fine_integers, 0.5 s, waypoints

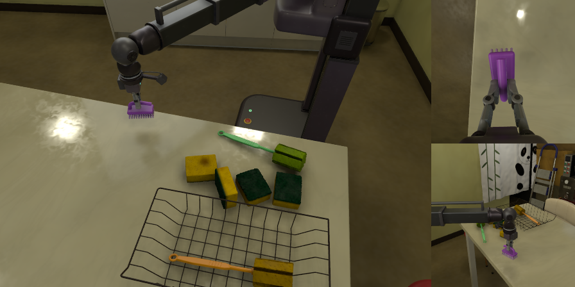R 494 758 107, 0 0 -100, -29 96 0, 10. Camera 69 1413 801, 16 -61 -77, -97 -25 0
49449,75760,10659,-4599,31070,21,1039

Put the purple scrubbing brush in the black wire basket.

49427,75780,15607,-4597,31070,27,40
